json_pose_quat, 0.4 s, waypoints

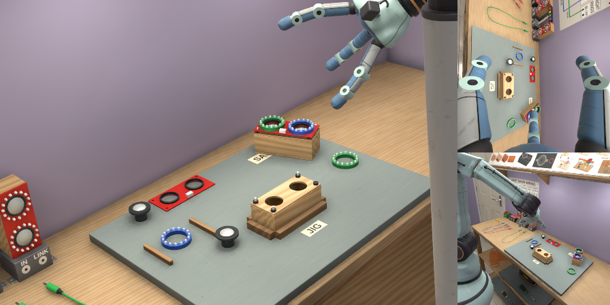R 355 -106 1214, 61 53 -59, 79 -46 41, 142, tips 0 -82 147, 71 41 147, -71 41 147. Base. Camera -293 697 1628, 65 -59 -48, -71 -70 -8
{"arm": {"position": [0.355, -0.106, 1.214], "rotation": [0.040, -0.725, -0.519, -0.450], "gripper": 0.142, "thumb": [0.000, -0.082, 0.147], "index": [0.071, 0.041, 0.147], "middle": [-0.071, 0.041, 0.147]}, "base": [0.000, 0.000, 0.000]}

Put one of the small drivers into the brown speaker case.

{"arm": {"position": [0.363, -0.098, 1.196], "rotation": [-0.008, -0.745, -0.537, -0.395], "gripper": 0.125, "thumb": [0.000, -0.070, 0.147], "index": [0.060, 0.034, 0.147], "middle": [-0.060, 0.034, 0.147]}}
